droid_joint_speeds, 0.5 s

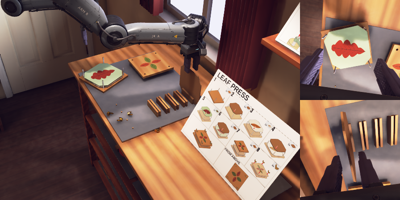R joints 34 7 7 54 -50 -88 -54, 589 -293 175, 0 0 -100, -100 -7 0, 32. L joints -14 3 -30 118 -16 -105 -40, 281 55 204, 0 0 -100, 100 6 0, 94. Torso joints 765. Base. Camera -77 -1310 1024, 32 69 -65, 91 -42 1

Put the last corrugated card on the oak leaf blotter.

[0.02, 0.03, -0.06, -0.08, 0.05, 0.08, -0.02, 0.66, 0.00, 0.00, 0.00, 0.00, 0.00, 0.00, 0.00, 0.00, 0.000, 0.000, 0.000, 0.000]
